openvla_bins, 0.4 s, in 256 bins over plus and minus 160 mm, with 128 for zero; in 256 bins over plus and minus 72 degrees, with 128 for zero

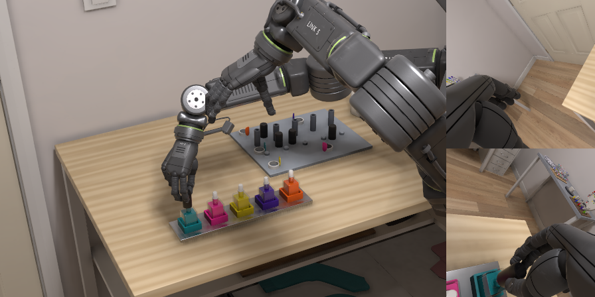R -79 98 1610, 4 86 50, -41 47 -78, 14, tips 13 26 104, 20 53 105, 5 52 105, -9 35 47, -18 34 43. L 31 -63 1252, 4 86 50, 100 -5 -1, 81, tips 13 10 103, 18 -89 104, 3 -90 105, -11 -90 102, -24 -88 86. Base. Camera 993, -4 -86 -51

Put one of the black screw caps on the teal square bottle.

128 131 129 128 128 128 0 129 128 128 128 128 128 127 127 127 128 128 128 128 129 128 128 128 128 128 128 128 255 128 128 128 128 128 128 128 128 128 128 128 128 128 128 128 128 128 128
